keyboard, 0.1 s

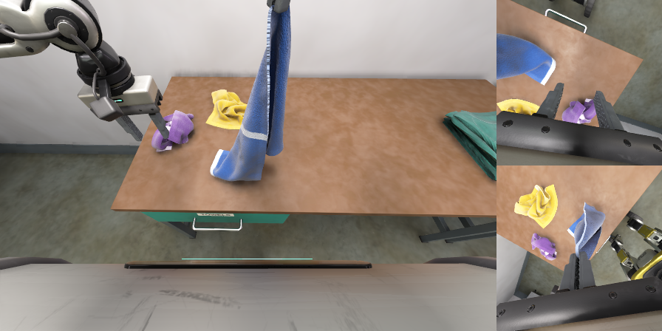R 42 68 307, -13 98 14, 65 19 -73, 3. L -225 286 266, 0 100 0, -99 0 -13, 51. Base. Head 0 58. Camera 1338, 0 85 53, 100 0 0

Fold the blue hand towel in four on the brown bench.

R> r3 i1 e1 x3
